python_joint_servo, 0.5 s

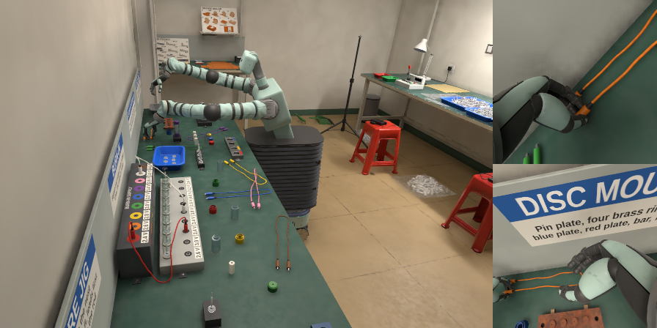R joints 116 41 -56 44 114 -83 93, 783 -67 204, -6 74 -67, 88 -28 -39, 29, tips 12 18 104, 20 60 105, 5 61 105. L joints 107 48 -80 61 86 -70 72, 789 188 14, 0 1 -100, -99 -13 0, 7, tips 13 -30 104, 20 -50 105, 5 -49 105. Torso joints 70. Base. Camera 434 1970 747, -10 -89 -45, -100 8 5
right.servo_j([2.024, 0.709, -0.978, 0.772, 1.983, -1.454, 1.624])
right.gripper.move(0.029)
right.move_thumb(0.012, 0.018, 0.104)
right.move_index(0.020, 0.060, 0.105)
right.move_middle(0.005, 0.061, 0.105)
left.servo_j([1.869, 0.833, -1.396, 1.056, 1.499, -1.227, 1.248])
left.gripper.move(0.007)
left.move_thumb(0.013, -0.030, 0.104)
left.move_index(0.020, -0.050, 0.105)
left.move_middle(0.005, -0.049, 0.105)
torso.move(0.070)
base.move(0.000, 0.000, 0.000)

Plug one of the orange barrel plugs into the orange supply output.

right.servo_j([2.032, 0.651, -0.990, 0.751, 1.949, -1.424, 1.645])
right.gripper.move(0.030)
right.move_thumb(0.013, 0.018, 0.104)
left.servo_j([1.941, 0.889, -1.353, 1.131, 1.517, -1.293, 1.282])
left.gripper.move(0.000)
left.move_thumb(0.014, -0.044, 0.099)
left.move_index(0.019, -0.043, 0.102)
left.move_middle(0.004, -0.042, 0.101)
